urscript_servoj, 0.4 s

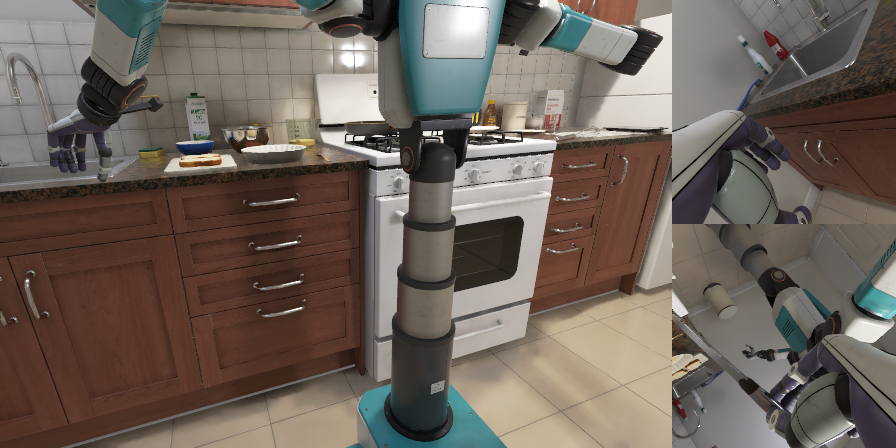R joints -41 69 66 106 -17 101 5, 285 -359 1256, 51 86 2, -80 49 -35, 5, tips 15 37 122, 23 59 122, 6 57 122, -8 29 64, -17 31 57. L joints 83 136 -112 111 29 -21 69, 152 700 968, 16 18 -97, -65 -72 -24, 50, tips 15 -15 122, 21 -80 123, 4 -80 123, -12 -81 119, -28 -82 106. Torso joints 462. Camera -666 467 1075, 89 -31 -32, -34 -94 -3
servoj([-0.7221, 1.2104, 1.1507, 1.8520, -0.3011, 1.7641, 0.0803]) # right
rq_move(240) # right
set_thumb([0.015, 0.037, 0.122]) # right
set_index([0.023, 0.059, 0.122]) # right
set_middle([0.006, 0.057, 0.122]) # right
set_ring([-0.008, 0.029, 0.064]) # right
set_little([-0.017, 0.031, 0.057]) # right
servoj([1.4478, 2.3766, -1.9584, 1.9401, 0.5137, -0.3751, 1.2083]) # left
rq_move(119) # left
set_thumb([0.015, -0.015, 0.122]) # left
set_index([0.021, -0.080, 0.123]) # left
set_middle([0.004, -0.080, 0.123]) # left
set_ring([-0.012, -0.081, 0.119]) # left
set_little([-0.028, -0.082, 0.106]) # left
set_torso([0.462])

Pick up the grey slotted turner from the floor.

servoj([-0.7251, 1.5050, 0.9424, 1.6842, -0.2886, 1.7646, -0.2946]) # right
rq_move(255) # right
set_thumb([0.017, 0.055, 0.114]) # right
set_index([0.022, 0.052, 0.120]) # right
set_middle([0.006, 0.048, 0.118]) # right
set_ring([-0.008, 0.029, 0.063]) # right
set_little([-0.017, 0.031, 0.058]) # right
servoj([1.4456, 2.3811, -1.9570, 1.9418, 0.5149, -0.3741, 1.2083]) # left
rq_move(117) # left
set_thumb([0.015, -0.015, 0.121]) # left
set_middle([0.004, -0.079, 0.123]) # left
set_little([-0.028, -0.081, 0.106]) # left
